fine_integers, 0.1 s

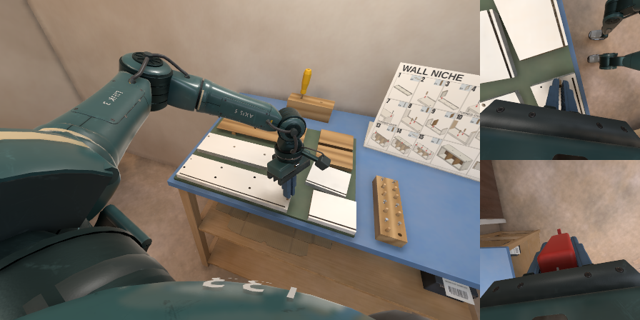R 335 -720 1070, 8 -18 -98, -90 -43 1, 42. L 472 159 857, -5 -20 -98, -97 25 0, 6. Base. Head 37 44. Camera 95 48 1342, 57 43 -70, 60 -80 0
33476,-72049,106970,25557,-16017,2455,4183,47178,15911,85704,18164,-23569,1878,622,0,0,0,6392,7749

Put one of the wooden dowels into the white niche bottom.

33468,-72014,107092,25558,-16019,2462,3183,47130,15885,84885,18157,-23575,1882,3,3,9,0,6383,7748
